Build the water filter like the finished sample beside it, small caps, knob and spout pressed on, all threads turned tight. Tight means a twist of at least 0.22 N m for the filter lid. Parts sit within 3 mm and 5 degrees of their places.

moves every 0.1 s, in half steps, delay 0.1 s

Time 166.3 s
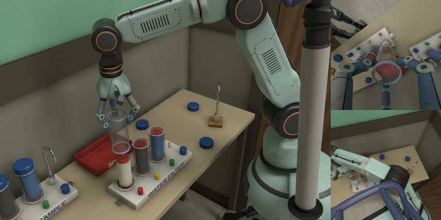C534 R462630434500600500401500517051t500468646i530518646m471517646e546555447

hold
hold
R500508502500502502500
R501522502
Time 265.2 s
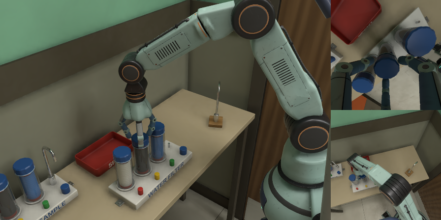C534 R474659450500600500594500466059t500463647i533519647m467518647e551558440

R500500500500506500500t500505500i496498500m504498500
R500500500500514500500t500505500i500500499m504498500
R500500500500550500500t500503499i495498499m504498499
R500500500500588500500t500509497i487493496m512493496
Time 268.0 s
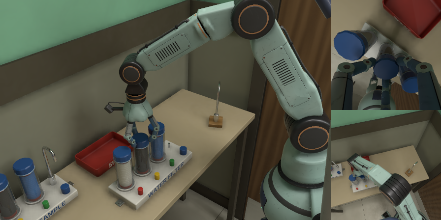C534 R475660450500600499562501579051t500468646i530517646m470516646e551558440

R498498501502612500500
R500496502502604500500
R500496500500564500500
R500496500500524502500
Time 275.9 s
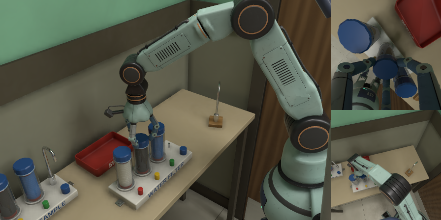C534 R475660450500600499532501595050t500467646i528518646m472518647e551558441

R496498499500528500500
R496498499500528500500m522486490
R496498499500528500500
R496498499500528500500
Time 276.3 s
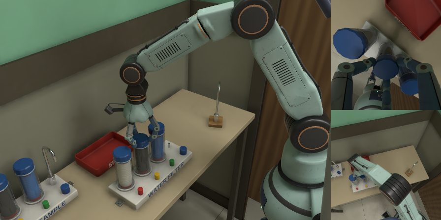C534 R475660450500600499551501586050t500467646i528518646m472518647e551558441

R496498499500528500500
R496498499500530500500
R496498499500528500500t499515495i481490493m520483490
R496498499500522500500
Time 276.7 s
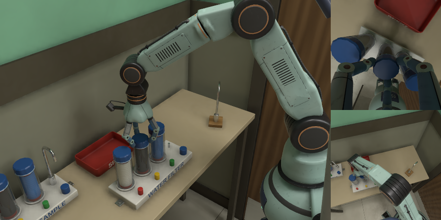C534 R475660450500600499568501573050t500467646i530515646m474521646e551558440

R496498501500514500500i479493493m518481490
R496496501500512500500
R500500500500500500500i478495493m518480490
hold
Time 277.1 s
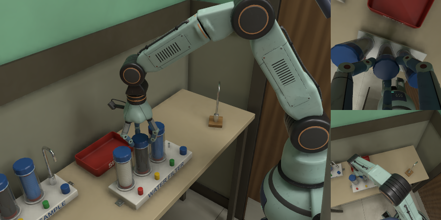C534 R475660450500600500576500564050t500467646i531514646m474521646e551558440

Ri478496494m518480490
hold
Ri479497494
Rt500513496i482496495m516484492
Rt500505499i492499499m507493498
R498500500498504500500t500499500i501500500m499500500
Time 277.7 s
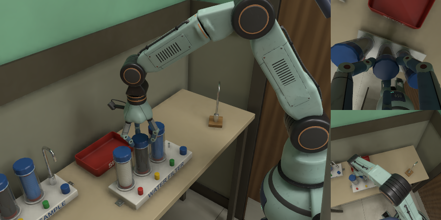C534 R475661450499600500575500567050t500467646i530515646m474520646e551558440

Rt500497500i502501500m498501500
R500500500500500500500t500495500i504502500m496502500
R500498500t500493500i505504500m493501500
R500492500i504505500m492500499
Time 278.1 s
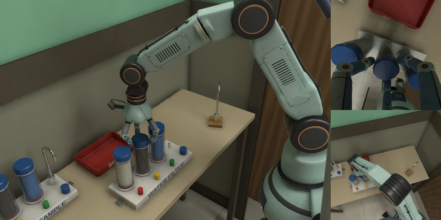C534 R475660450499600500575501566057t500463646i533516646m470522647e551558440

R502478500t500497500i502503501m495499500
R505462503498502500500
R520456521498508500500
R538460542500516500500i499500500
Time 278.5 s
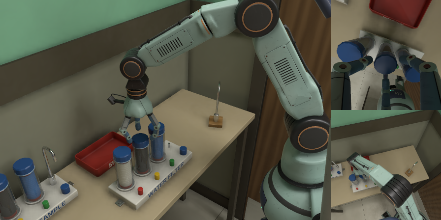C534 R476653452499600499577501564066t500459646i536520647m464521647e555556440

R556466560500524498500
R566472571500528498500
R571478576500528498500
R573484576500528498500
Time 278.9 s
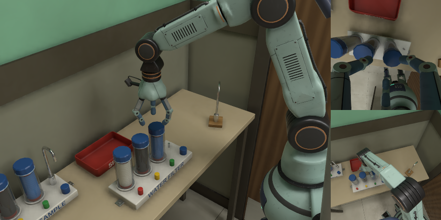C534 R488648464499600499586501551066t500459646i536520647m464521647e563552442

R575486577500530500500
R573488576502530500500
R572490578502530499500
R572492578500530498500
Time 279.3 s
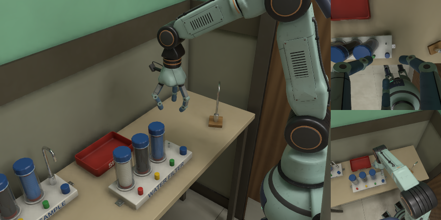C534 R504645481499600499595501530066t500459646i536520647m464521647e573548442

R574494579500530498500
R573494576500528498500
R574494579500530498500
R574496579500530498500
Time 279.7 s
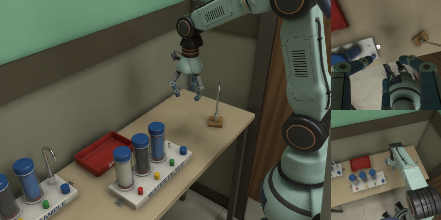C534 R520643498499600499600501509066t500459646i536520647m464521647e578547443

R574498579500530498500
R574500579500530498500
R572502578502530499500
R572506578502530499500
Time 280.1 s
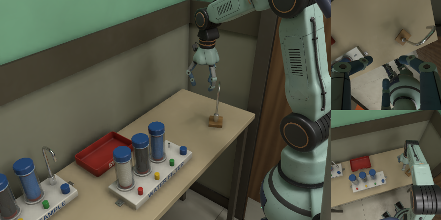C534 R536643515499600499599501485066t500459646i536520647m464521647e579547447

R566510569500526498500
R558514561500522498500
R536524541502514499500
R516534518502506499500
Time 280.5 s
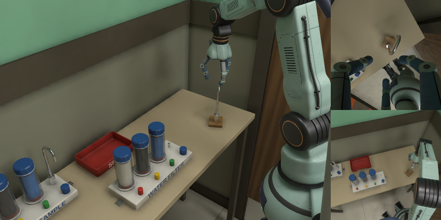C534 R550645529499600499595501467066t500459646i536520647m464521647e578549454

R503526503500502498500
hold
R498502500
hold
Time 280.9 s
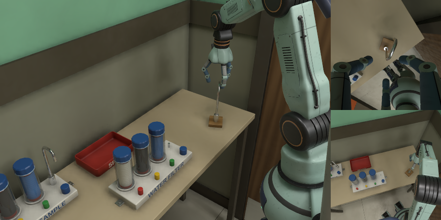C534 R551649530500600499594500466066t500459646i536520647m464521647e578550457

R500502500t500503500i497498500m503498500
R500516498500502500500t500512500i489494500m510494500
R500536498500504502500m510494500
R500556498498506501500t500505500i496498500m504497500
R503574497497508503500t500505498i492496497m508495497
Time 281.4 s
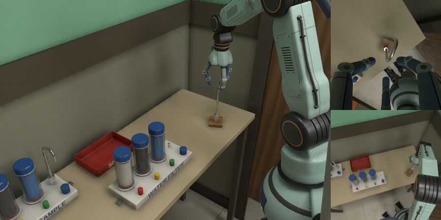C534 R550653530499600499593500464049t500468647i528516647m471517647e577551458

R501582496497508503500t500501499i498499499m502499499
R501582496t500508498i490494497m509495497
R500568498t500512496i485492494m514492494
R500550500t500515495i482490492m518489492
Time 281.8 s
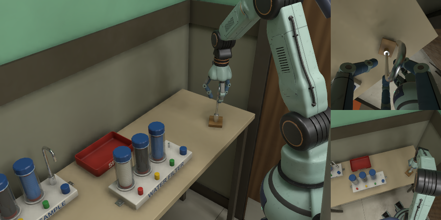C534 R551670529498600497592501460038t500472645i523513645m476514645e574555466

R500530500t500497502i503502502m497502502
Ri511506506m490506506
Rt500490505
hold
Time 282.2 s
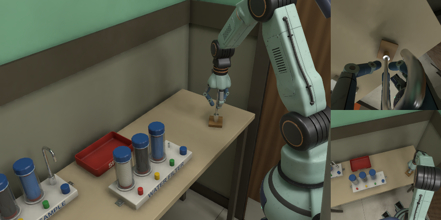C534 R551677529498600497592501460025t500477645i516510644m483510644e572557470

hold
hold
hold
R501500502498502501500t500506500i495497500m505497500
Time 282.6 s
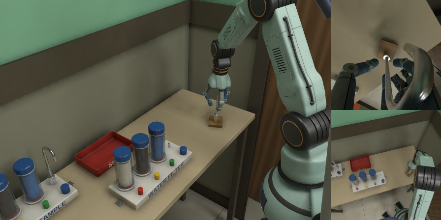C534 R551677529498600497592501460037t500473647i523513647m477513647e572557470

R503500505
R503502505498500501500t500506500
Rt500506500i495497500m505497500
R500500500t500506500i495497500m505497500
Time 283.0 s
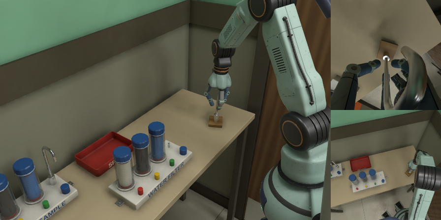C534 R551677530496600496591501459027t500479647i519511647m481511647e572557471

Rt500506500i495497500m505497500
Rt500506500i495497500m505497500
Rt500506500i495497500m505497500
Rt500506500i495497500m505497500
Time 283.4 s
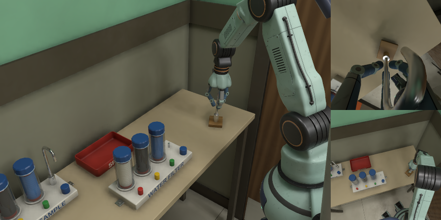C534 R551677530496600495591501459014t500486647i513508647m486508647e572557471

Rt500506499i495497499m505497499
Rt500501499i499499499m505497499
Rt500503499i497498499m502499499
Rt500508496i490493494m509495495
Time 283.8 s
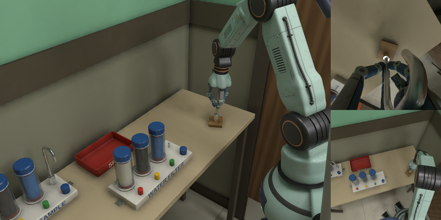C534 R551677530496600495591501459006t500490647i510507648m491506647e572557471

Rt500515492i482489489m515491490
Rt500513493
Ri484490490m514492491
R500488500
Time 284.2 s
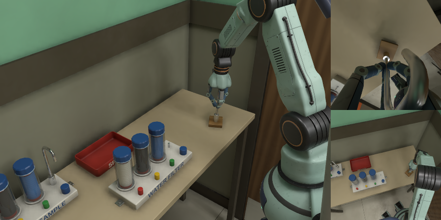C534 R551677530496600495591501459003t500491647i509506647m492505646e572557471

R500466500
R497458497500490500500
R488464489500474500500
R479476483500456500500t500514493i482489488m516491490
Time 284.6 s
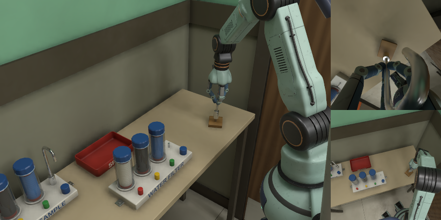C534 R551672530496600495592502462003t500491647i510506647m492505646e574555468

R474482478500440500500t500515491i480488486m517490488
R471484475500432498500t500517490i478487484m519489486
R469486472502430500500
R467488472500430500500t500516491i479486485
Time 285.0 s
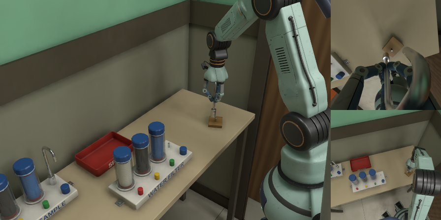C534 R545667524499600495600501509003t500492646i509506647m492504646e573553462

R469490472500430500500m519490487
R469490472500430500500
R469490472500428502500
R469492472500428502500
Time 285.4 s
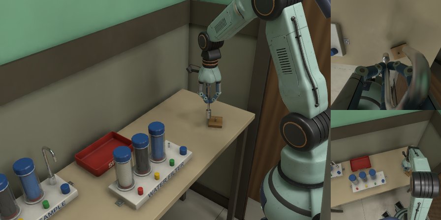C534 R539665519502600496585501553003t500492647i509506647m492504646e572553459

R469494472500430500500
R469492472500430500500
R469492472500430502500
R469494472500430502500
